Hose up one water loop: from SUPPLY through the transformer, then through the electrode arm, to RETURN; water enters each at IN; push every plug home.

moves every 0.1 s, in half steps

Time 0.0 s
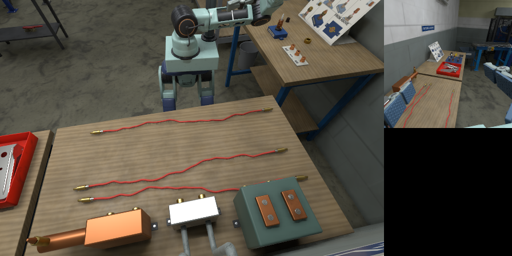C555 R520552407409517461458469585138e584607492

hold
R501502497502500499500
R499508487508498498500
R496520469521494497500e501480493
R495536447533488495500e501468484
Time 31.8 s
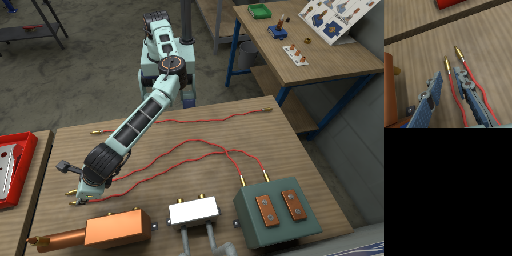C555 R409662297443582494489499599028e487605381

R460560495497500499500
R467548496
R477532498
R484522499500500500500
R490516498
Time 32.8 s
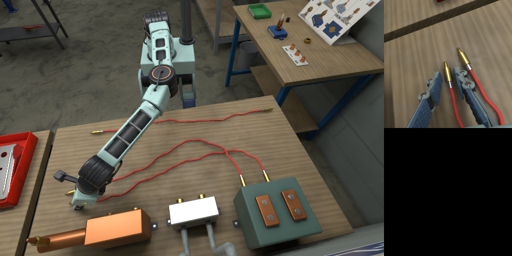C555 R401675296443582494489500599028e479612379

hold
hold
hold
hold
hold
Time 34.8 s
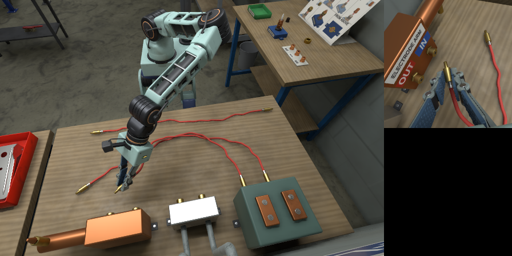C555 R448655307463582456424500565015e523579405

R589500520502464499500e527450552
R589498520501462497500e519448551
R592498521501462497500e512446549
R593500520500462500500
R591500519500464500500
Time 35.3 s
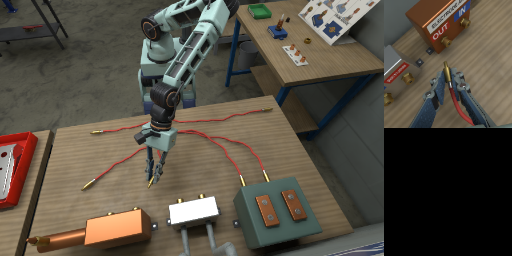C555 R472655312481582446406500534015e527565419

R592500521502462499500
R591500524502462499500
R592500521501462497500
R593504520499464498500e498474528
R587510516500464500500
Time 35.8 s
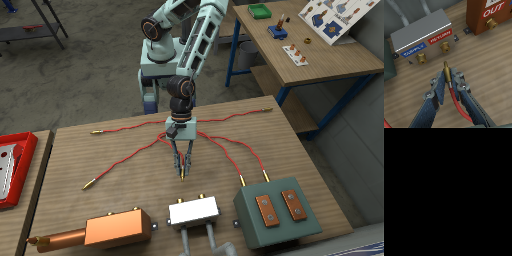C555 R497656318501582443400500499015e526554428

R574526507500468500500
R555536494502474499500
R533538480502482499500
R513532472499490498500
R507522472499496498500
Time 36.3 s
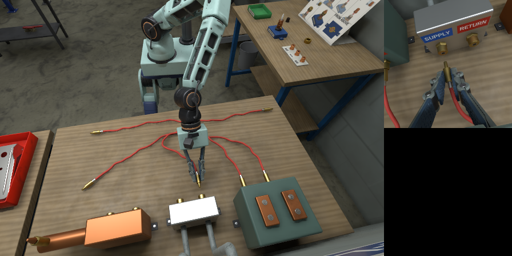C555 R508664315511582444402500481015e525558423

R503510479
R501502488
hold
hold
hold
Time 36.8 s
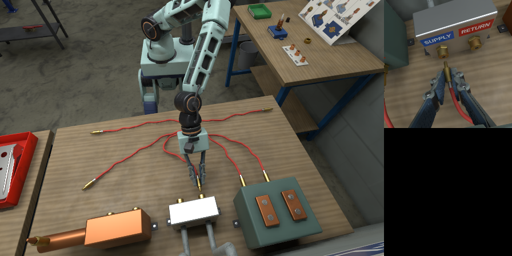C555 R508665312511582444402501481015e525560421

hold
hold
hold
R501498497
R501498493
R501498488501500502500
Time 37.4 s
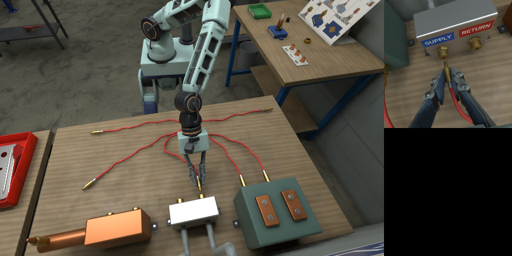C555 R508665312511582444402501481015e525560421

R503500488
R502500490
R502498490
R502498490
R502500490
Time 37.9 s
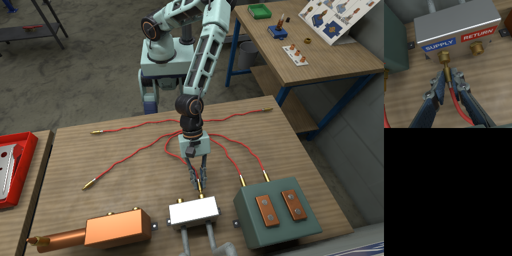C555 R509665309511583445402500481015e525562419

R503498488
R502498486
R502498486
R502498486
R503498483
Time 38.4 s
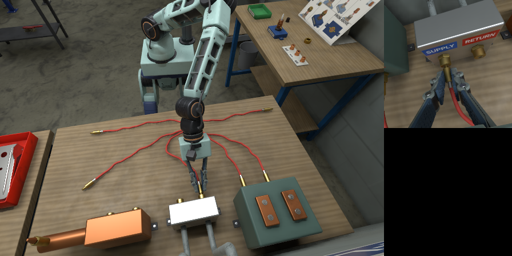C555 R509665307511583445402500481015e525564418

R504498480497500499500e501512493
R503498479e501512493
R504498476
R505498478
R505498473
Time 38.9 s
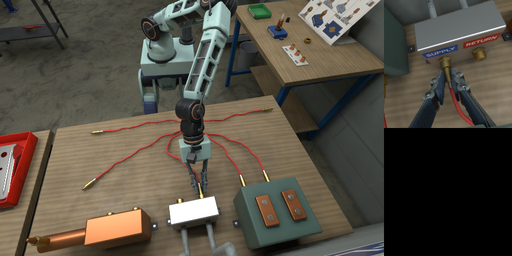C555 R510665305511584446402500481015e525566416

R505496469
R507496468
R501504497500500500500
hold
hold
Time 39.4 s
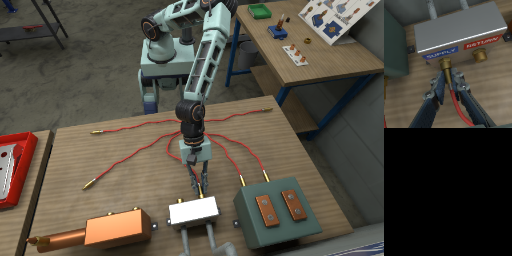C555 R510665304511584446402500481015e525566416

hold
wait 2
R500504500
R498504505
hold
R499502507
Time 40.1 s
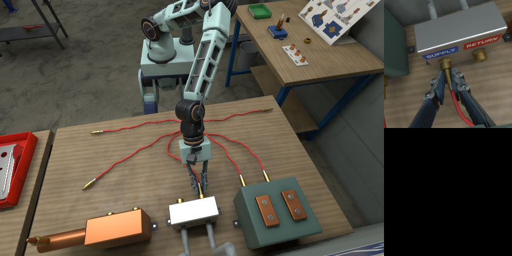C555 R510665304511583446402500481015e525565416

hold
hold
R500498500500500500500
hold
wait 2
R501500502500500500515
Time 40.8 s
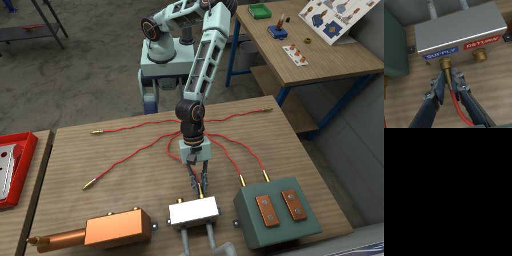C555 R510665304511583446402500481015e525565416

R501500502500500500513
hold
hold
R498494505
R495480518
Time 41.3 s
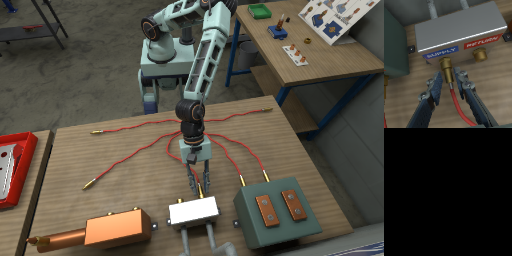C555 R510665305511583446402500481028e525565417

R486464531503504501500
R471452538503510501500
R450450539500518500500
R421460535500524500500
R402474531500528500500e493482514
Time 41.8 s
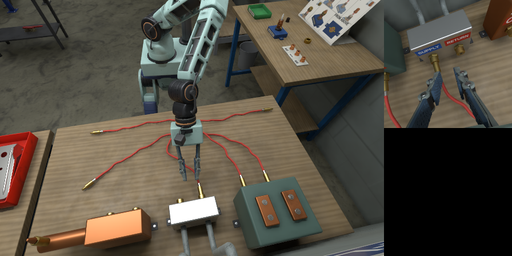C555 R499653314504584445400500492028e524555425

R394488523501530502500
R393498517501530502500
R390502514501530502500
R388502515500530500500
R390500516500532500500e487510473
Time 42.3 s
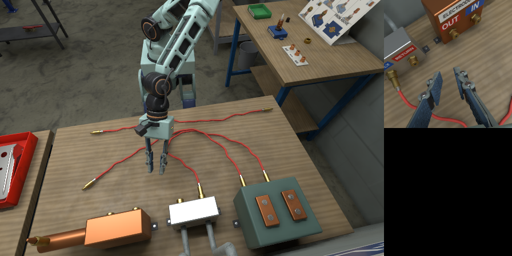C555 R469652319489584446402500520028e520553422

R393500517501530502500e491516471
R391502518501530502500e485516467
R392502515500530500500e479516466
R390500516501532502500
R394504515501530502500
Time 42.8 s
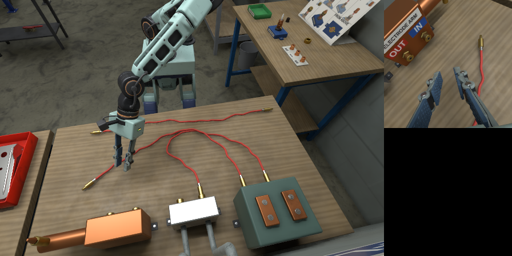C555 R440652323474584452412500547028e515558413

R395510512500528500500
R397516507498528501500
R411526500499526503500
R433534494501520502500
R455538488500512500500e480542463
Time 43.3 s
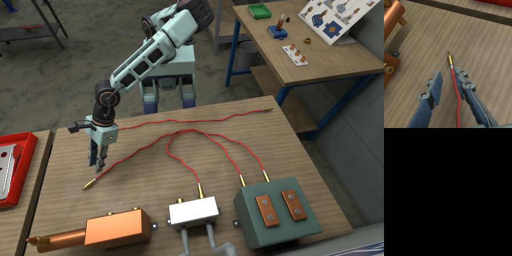C555 R415658324463584460426499567028e506566400

R472534487
R485526487498502501500
R491516491
R498508496
R500502500
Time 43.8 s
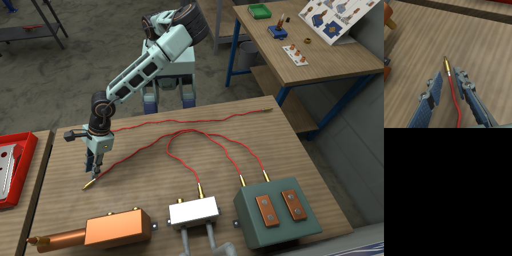C555 R410664321462584460427500569028e503572395

hold
hold
R495510494
R490524487
R484536481
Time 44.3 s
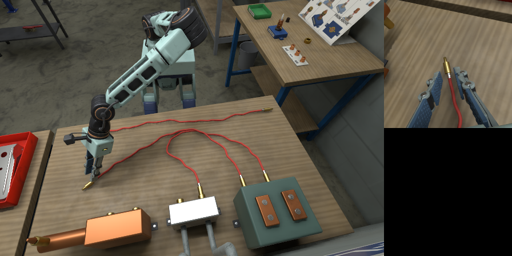C555 R409668319462584460427500569028e502573394

R483540479
R483536482
R487528486498500501500
R493516490
R497510495
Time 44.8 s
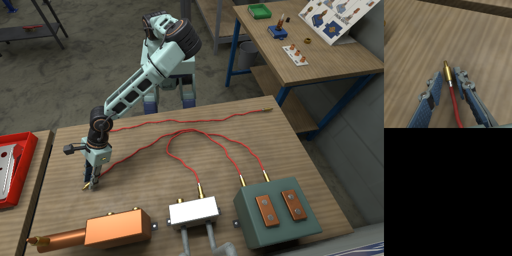C555 R406675315462583460428500569028e497579389

hold
hold
R499502498500500500472
hold
hold
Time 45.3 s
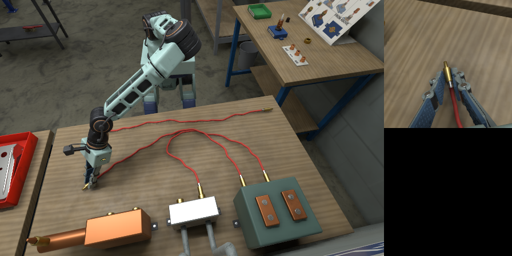C555 R405675315462583460428500569016e497580389

R500500500
hold
hold
R501498502
R508482507
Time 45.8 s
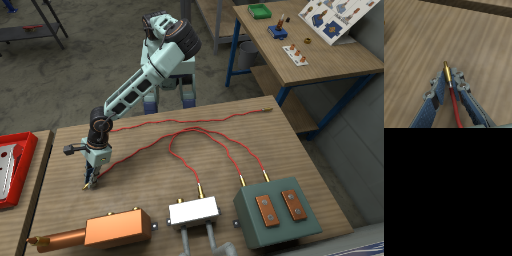C555 R406675315462583460427500569015e497580389

R515464513500498500500
R516452515500486500500
R512450512500476500500e491448519
R506448504502468499500
R507446497502464499500
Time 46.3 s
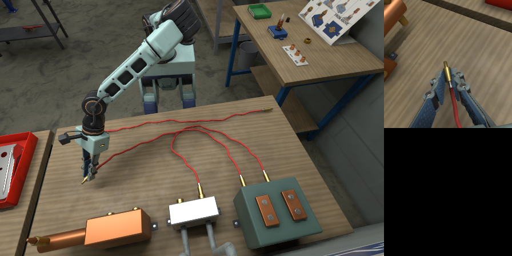C555 R409662318470583453416499554015e497568394

R517454490500462500500
R534464482500462500500
R544480475500462500500
R546490472500462500500
R547498473499462498500
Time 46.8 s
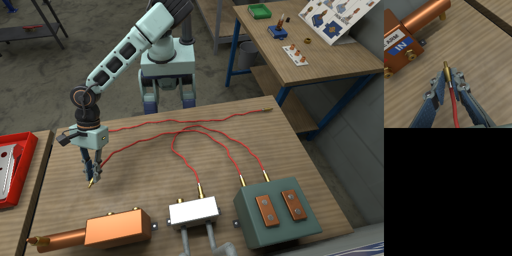C555 R418655313486583446403499524015e491559397

R550502474499464498500e487502495
R548508471500462500500
R544514471500462500500
R530524475499466498500
R518532478499472498500
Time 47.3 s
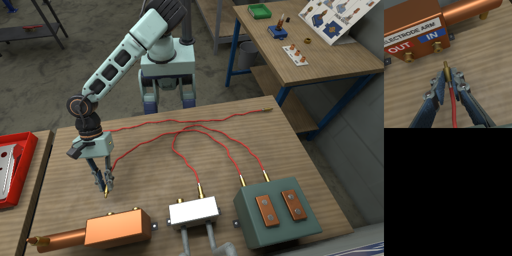C555 R430659305507583445401500487015e486561394

R512534474500482500500
R508530470500492500500
R507520472
R503510479
R503502488
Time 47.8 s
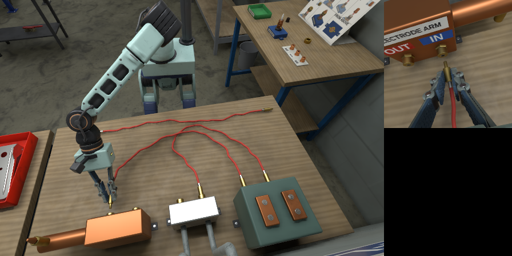C555 R432665298510583446402500481015e483568390

hold
hold
R500500500
hold
R500498496
R503496492500498500500
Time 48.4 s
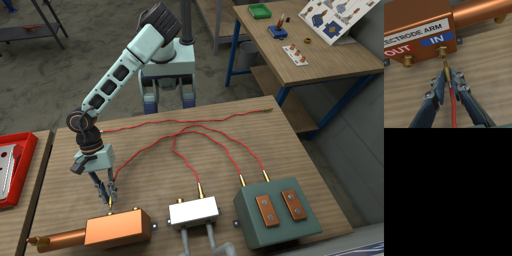C555 R432665297510583445402500481015e483568389

R502494490
R502496490
R502498490
R504500489
R501500488
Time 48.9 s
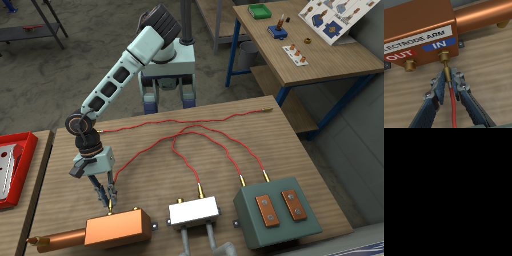C555 R433664295511583446402500481015e482569389

R501498488
R502498486500500500500
R502498481
R504498476
R505496473
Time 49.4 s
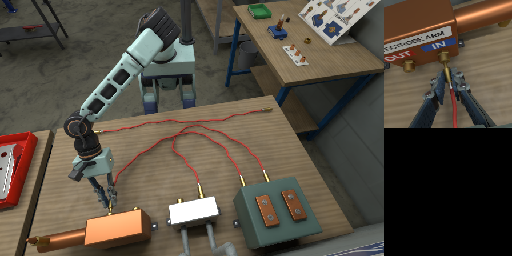C555 R433665294511585448402501480015e482571388

R506494471
R507492468
R499502498500500500500
hold
hold
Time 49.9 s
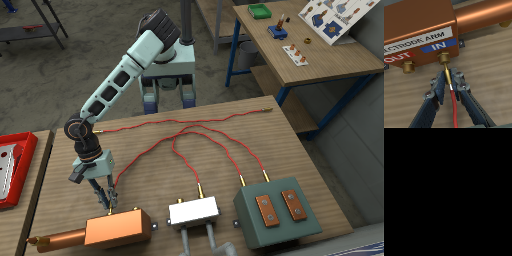C555 R433666293511585449402501480015e482572387

hold
hold
hold
R499500512
R498502523
R496506533
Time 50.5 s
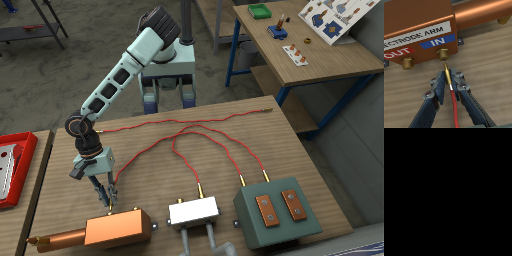C555 R433666297511585448402500480015e482570388

R494514538
R494522534
R493528528
R495530518
R498526510
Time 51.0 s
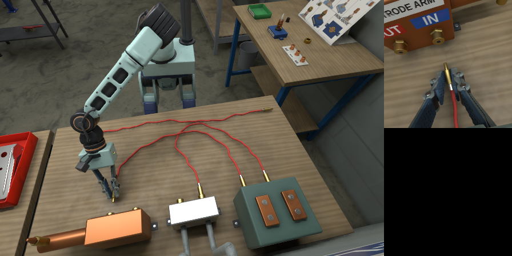C555 R431671303511585448402501480015e482569389

R499520507
R500512504
R499506503
hold
hold
hold
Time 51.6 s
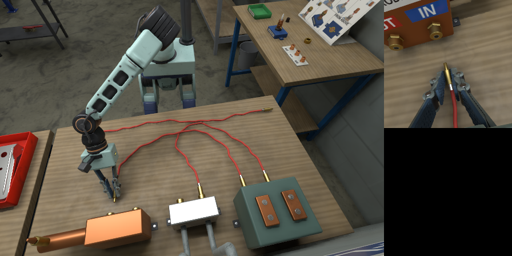C555 R431675304511585449402501480015e481570388

R500500500500500500514
R500500500500500500513
hold
hold
hold
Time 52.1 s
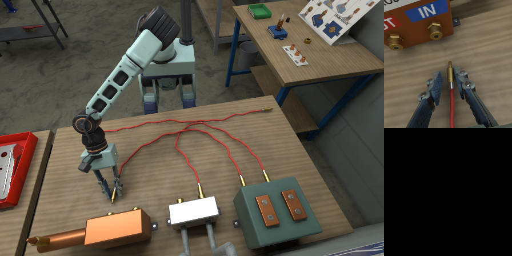C555 R431675304511585449402500480028e482570388

hold
R500494504
R499480512
R497464521
R494452529
